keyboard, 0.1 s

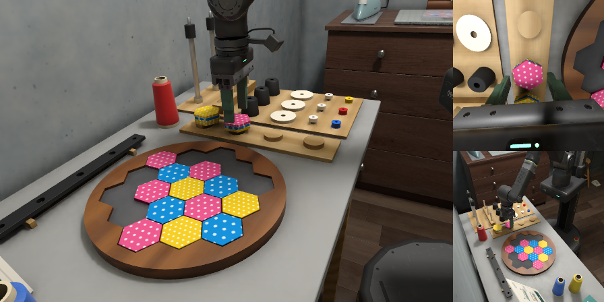R 2 275 637, 0 100 0, -40 0 -92, 64. Camera 334, -4 51 86, 100 7 0

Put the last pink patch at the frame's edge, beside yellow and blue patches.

> f3
